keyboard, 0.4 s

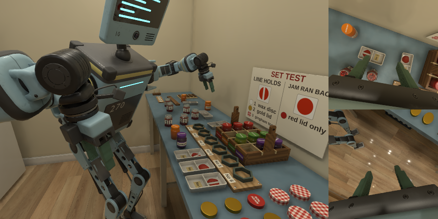R -150 236 342, 11 98 16, 81 0 -58, 55. L 306 244 1147, 37 92 12, 29 1 -96, 68. Base. Camera 460, 0 32 95, 100 1 0

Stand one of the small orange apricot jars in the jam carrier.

L> a27 r1 w96 k1 q12 j1
